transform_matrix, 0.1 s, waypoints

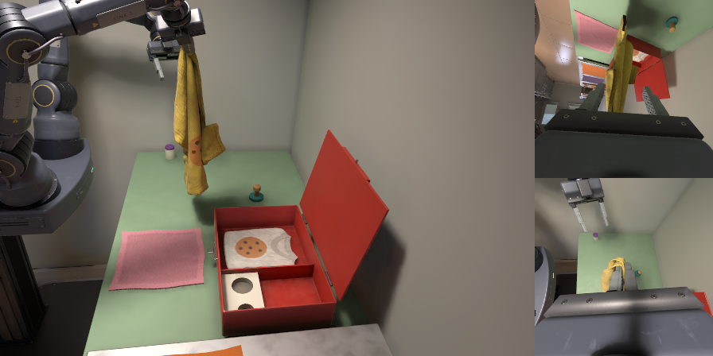R 514 -37 575, 20 68 -71, 97 -4 23, 3. L 454 170 438, 27 -70 -66, 93 36 0, 70. Base. Camera 529 -1135 815, 18 84 -51, 98 -16 7
right matrix: -0.132 0.972 0.196 0.514 0.732 -0.038 0.680 -0.037 0.668 0.233 -0.706 0.575; gripper: 0.003
left matrix: -0.236 0.933 0.272 0.454 0.618 0.360 -0.699 0.170 -0.750 0.003 -0.661 0.438; gripper: 0.070
base: 0.000 0.000 0.000

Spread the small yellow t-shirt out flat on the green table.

right matrix: -0.136 0.970 0.200 0.514 0.732 -0.037 0.680 -0.041 0.667 0.238 -0.705 0.585; gripper: 0.005
left matrix: -0.230 0.920 0.318 0.449 0.538 0.392 -0.746 0.172 -0.811 -0.001 -0.585 0.398
